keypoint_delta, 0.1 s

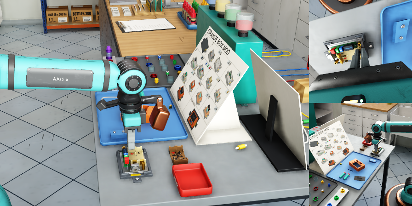R -66 712 1128, 0 100 0, -17 0 98, 6. Camera 756, 0 45 89, 100 -1 0

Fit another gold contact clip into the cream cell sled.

R499508501500500504502500493
